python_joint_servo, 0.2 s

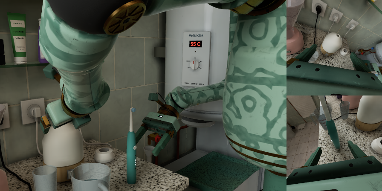R joints 38 12 -75 83 83 -42 149, 354 141 97, 0 82 -58, 100 0 -1, 85. L joints -34 80 0 123 -3 -18 -81, 415 356 218, 82 -29 -49, -18 -95 27, 110. Torso joints 494. Camera -164 693 398, 68 -71 -19, -72 -69 0
right.servo_j([0.672, 0.218, -1.308, 1.452, 1.455, -0.740, 2.601])
right.gripper.move(0.085)
left.servo_j([-0.595, 1.400, -0.007, 2.150, -0.060, -0.315, -1.413])
left.gripper.move(0.110)
torso.move(0.494)

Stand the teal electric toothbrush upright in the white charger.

right.servo_j([0.673, 0.173, -1.309, 1.396, 1.456, -0.734, 2.583])
right.gripper.move(0.060)
left.servo_j([-0.596, 1.399, -0.006, 2.148, -0.061, -0.311, -1.413])
